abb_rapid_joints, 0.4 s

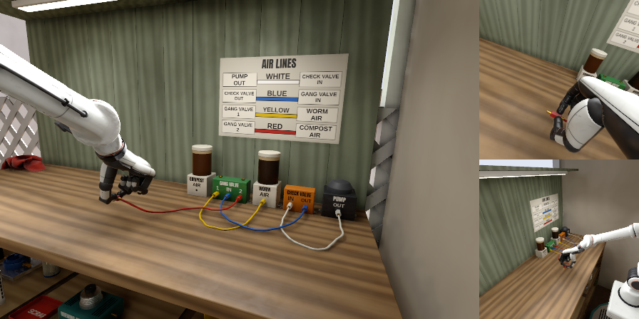R joints 1 -12 131 31 30 -30, 546 96 65, 4 34 -94, 100 -3 4, 0, tips 25 50 155, 26 78 157, 10 63 91, -14 60 81, -31 58 74. Torso joints 376. Base. Camera 7 -458 329, 93 32 -19, 34 -94 4
MoveAbsJ [1.2,-12.4,130.9,30.7,29.6,-30.3], vmax, fine, tool0;
g_MoveTo 0.0;
Set_thumb [24.8,50.4,154.8];
Set_index [25.9,77.7,157.4];
Set_middle [9.5,63.1,91.3];
Set_ring [-14.4,60.1,81.3];
Set_little [-31.1,58.4,73.9];
Set_torso [376.4];
Set_base [0.0,0.0,0.0];

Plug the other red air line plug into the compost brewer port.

MoveAbsJ [-2.6,-13.6,130.7,0.2,23.2,15.2], vmax, fine, tool0;
g_MoveTo 0.1;
Set_thumb [26.9,69.5,144.8];
Set_index [29.2,59.7,146.4];
Set_middle [9.5,63.0,91.5];
Set_ring [-14.5,59.7,81.7];
Set_little [-30.5,58.3,74.5];
Set_base [0.0,-0.2,0.0];
